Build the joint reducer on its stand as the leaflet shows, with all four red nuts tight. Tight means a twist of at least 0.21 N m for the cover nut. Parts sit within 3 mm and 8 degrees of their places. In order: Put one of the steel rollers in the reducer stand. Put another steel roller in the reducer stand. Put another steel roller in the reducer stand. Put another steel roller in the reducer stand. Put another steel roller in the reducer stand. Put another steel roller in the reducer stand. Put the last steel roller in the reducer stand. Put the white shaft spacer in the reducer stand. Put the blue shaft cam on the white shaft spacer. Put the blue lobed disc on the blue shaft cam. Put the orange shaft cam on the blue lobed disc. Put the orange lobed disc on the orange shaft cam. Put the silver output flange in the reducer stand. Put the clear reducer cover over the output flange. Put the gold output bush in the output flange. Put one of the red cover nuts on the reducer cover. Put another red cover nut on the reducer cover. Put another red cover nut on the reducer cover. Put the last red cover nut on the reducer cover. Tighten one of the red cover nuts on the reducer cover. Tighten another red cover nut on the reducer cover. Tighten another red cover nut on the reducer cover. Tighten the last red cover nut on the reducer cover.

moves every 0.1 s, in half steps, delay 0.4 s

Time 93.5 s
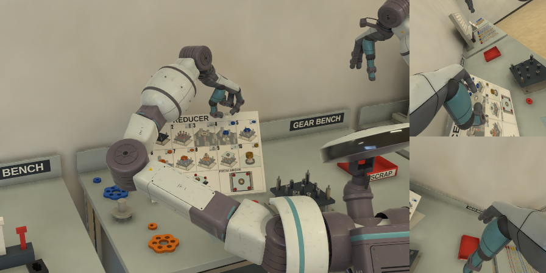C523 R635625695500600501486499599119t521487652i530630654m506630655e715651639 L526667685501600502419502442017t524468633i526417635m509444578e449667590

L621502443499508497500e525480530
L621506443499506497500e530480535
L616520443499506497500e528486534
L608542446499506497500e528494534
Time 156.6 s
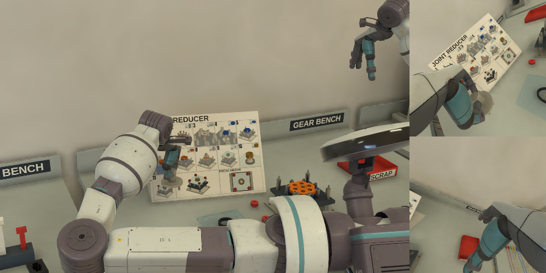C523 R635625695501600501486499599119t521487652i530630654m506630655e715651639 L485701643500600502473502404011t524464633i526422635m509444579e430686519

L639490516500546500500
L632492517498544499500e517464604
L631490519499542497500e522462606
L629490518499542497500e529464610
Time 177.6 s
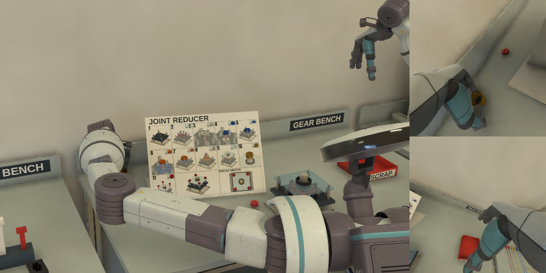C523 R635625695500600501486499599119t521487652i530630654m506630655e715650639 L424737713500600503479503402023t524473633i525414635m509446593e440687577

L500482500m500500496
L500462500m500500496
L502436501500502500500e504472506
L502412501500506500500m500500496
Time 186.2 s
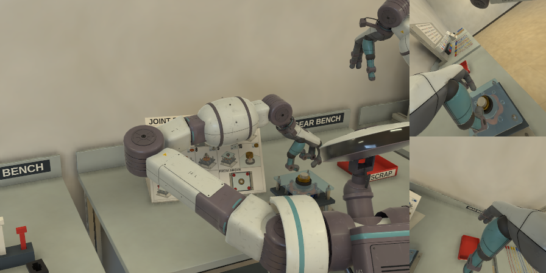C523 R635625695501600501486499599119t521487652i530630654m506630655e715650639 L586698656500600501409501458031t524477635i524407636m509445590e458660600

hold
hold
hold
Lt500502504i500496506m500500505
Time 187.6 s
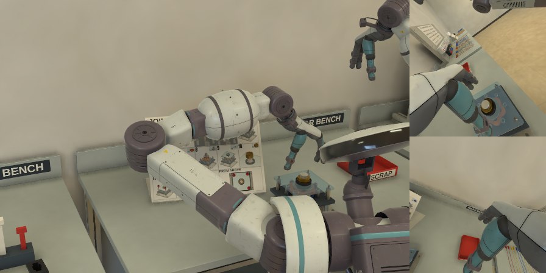C523 R635625695500600501486499599119t521487652i530630654m506630655e715651639 L586694656500600501409501458119t522512652i533371654m509376655e459658600

L464446478500502500500t500491501i500508501m500509500e480488468
L431460458498504499500t500490501i500509500m500510500e454502438
L404488442498506499500t499490500i501510500m500511500e435526415
L392522434498508499500t499490500i501510500m500511500e426548400
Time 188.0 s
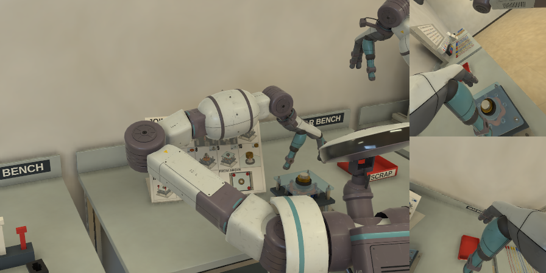C523 R635625695501600501486499599119t521487652i530630654m506630655e715651639 L585691656500600501409501458119t522512652i533372654m509371655e459656600

L395552438501508498500t500491500i500510500m500511500e429564394
L405574443498508499500t500491500i500510500m500511500e437568396
L424596454498508499500t500491500i500510500m500511500e453562408
L444612464498508499500t500491500i500510500m500511500
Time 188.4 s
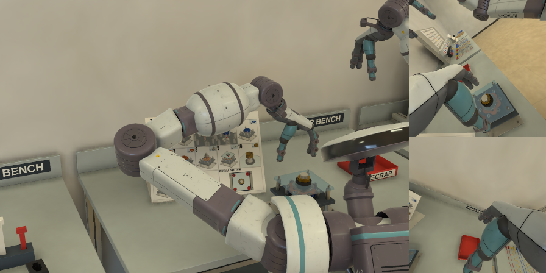C523 R635625695500600501486499599119t521487652i530630654m506630655e715650639 L571685647501600501408501460094t521499654i534385655m509385655e447661583

L468618480500506500500t500492500i500511500m500510500
L485610490499506502500t500492500i500511500m500510500
L495590497t500491500i500506500m500506500e493526488
L500566500t500491500i500505500m500506500
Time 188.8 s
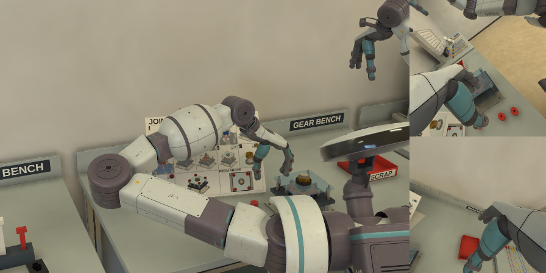C523 R635625695500600501486499599119t521487652i530630654m506630655e715651639 L553701636503600501406503466069t521488654i534398655m509399655e436674564

L500536500500500500500t500498499i500504499m500503499
Lt501488497i499510498m500509497
Lt500498500i500502500m500501500
Lt500496500i500501500m500501500
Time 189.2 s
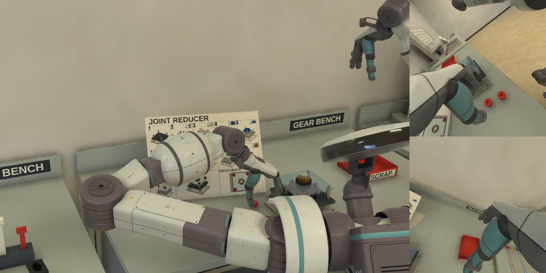C523 R635625695500600501486499599119t521487652i530630654m506630655e715650639 L550722634502600501405502469048t521478654i534409655m509410655e434681560

Lt501488498i500504499m500504499
Lt500501500i500498500m500498500
hold
hold
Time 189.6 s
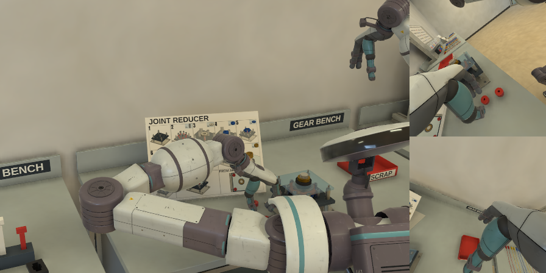C523 R635625695501600501486499599119t521487652i530630654m506630655e715650639 L550725634502600501405503469035t522470653i533415654m509415654e434682560

L511520496
L520538492t500499501i500500501m500500501
L519546494t500496500i500504500m500504500
L510538498t500495500i500505500m500504500
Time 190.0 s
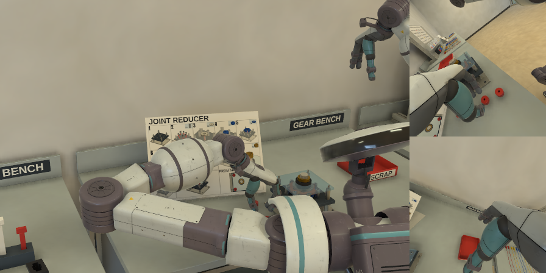C523 R635625695500600501486499599119t521487652i530630654m506630655e715650639 L550725634502600501405503469036t522470653i533414654m509414654e434682560

L503522499t500495500i500506500m500505500
L501508498500498500500t500496500i500505500m500504500
Lt500496500i500505500m500504500
L500500500500500500500t500496500i500505500m500505500
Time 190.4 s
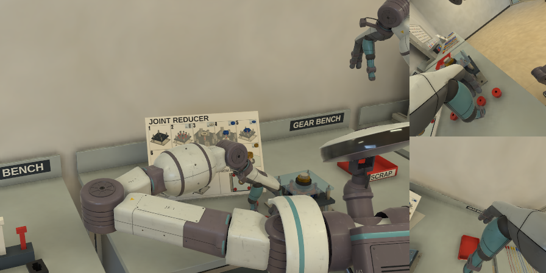C523 R635625695501600501486499599119t521487652i530630654m506630655e715650639 L553732633502600501405502469033t522469653i533415655m509415654e434684562

L500500500500502500500t500496500i500505500
Lt500501500i500500499m500505500
Lt500497499i500502499m500500499
Lt501491498i499504499m500502499
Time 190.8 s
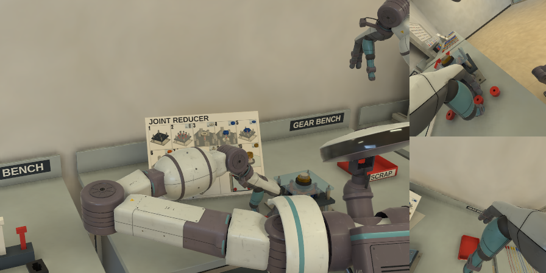C523 R635625695500600501486499599119t521487652i530630654m506630655e715650639 L553734633502600501405502468023t522464653i534421655m509420654e434685561

L500498500t501491498m500500499
L500484500m500502499
L500466500t501492498i499505499m500503499e500486500
L502442501t501492498i499506498m500504499e503472504
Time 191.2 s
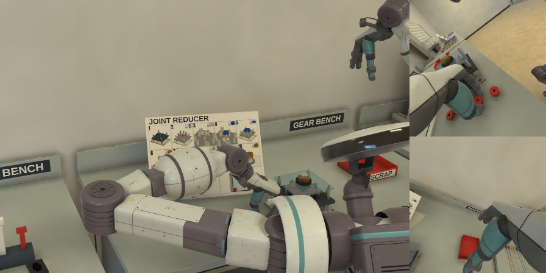C523 R635625695500600501486499599119t521487652i530630654m506630655e715650639 L553734633502600501405502469021t521464653i534423654m509423654e434685561

L506424505
L516404517t501491498
L528398529t501490498
L546404547t501489497i499506498m500505498e534452576
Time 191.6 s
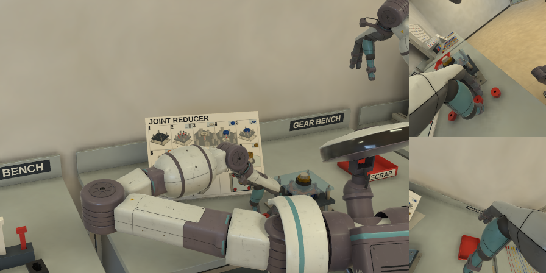C523 R635625695501600501486499599119t521487652i530630654m506630655e715651639 L553727633502600501405502469019t522462653i533423655m509422654e434682562

L563420564t501488497e546444593
L576440577
L582456584
L582468587502500501500e572464604
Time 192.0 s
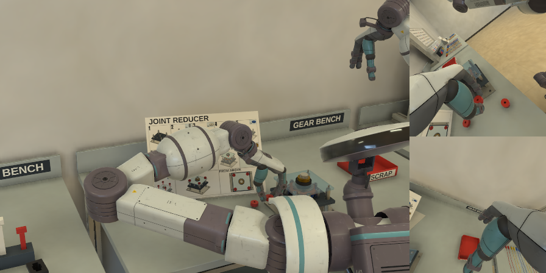C523 R635625695501600501486499599119t521487652i530630654m506630655e715650639 L557710637502600501405502469019t521462653i533423655m509423654e439674572

L584472587e577464597
L585482586e578474591
L582496582e575486583
L563524566e557498561
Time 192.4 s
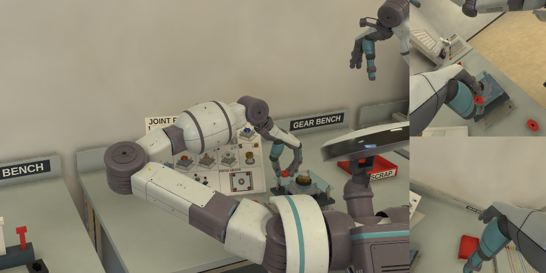C523 R635625695501600501486499599119t521487652i530630654m506630655e715650639 L572698653502600500405502469019t521462653i533423654m509423654e452665594

L542544547
L519550525
L505538509
L498522499
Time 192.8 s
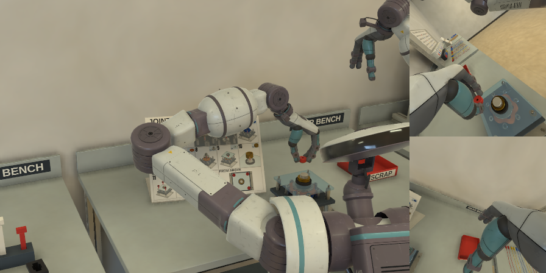C523 R635625695501600501486499599119t521487652i530630654m506630655e715650639 L589695670501600500405501469019t521462653i533424654m509423654e467661611

L498510499
L500504500
hold
L500502500
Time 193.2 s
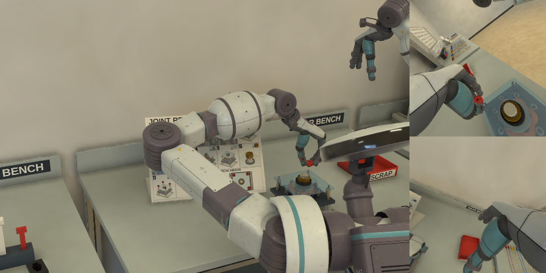C523 R635625695501600501486499599119t521487652i530630654m506630655e715650639 L593704674501600501405502469019t521462653i533424654m509423654e469664614

hold
hold
hold
L499502502496500500500
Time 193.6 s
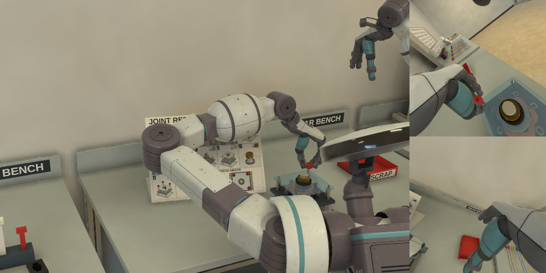C523 R635625695500600501486499599119t521487652i530630654m506630655e715650639 L593704674502600501405502469019t521462653i533424654m509423654e469665614

L496502503490500497500
L499504502492500498500
L499506502
L500506500
L500506500t503488497
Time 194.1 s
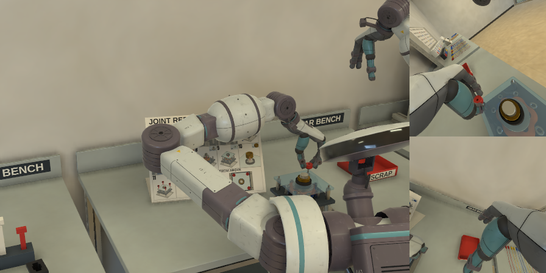C523 R635625695500600501486499599119t521487652i530630654m506630655e715650639 L593705674502600498405501469019t521462653i533424654m509423654e469666614

L500506500
L500506500
L500504500
L500504500
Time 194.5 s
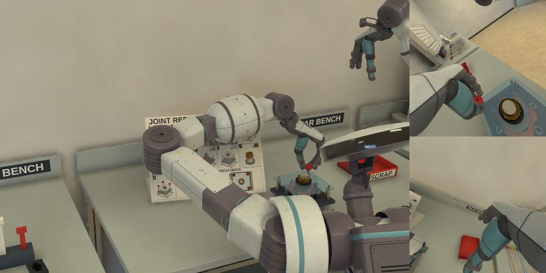C523 R635625695500600501486499599119t521487652i530630654m506630655e715650639 L593706675502600497405501469019t521462653i533423654m509423654e469666615

hold
hold
L500500500500528500500e513514515
L500500500500556500500t501489497
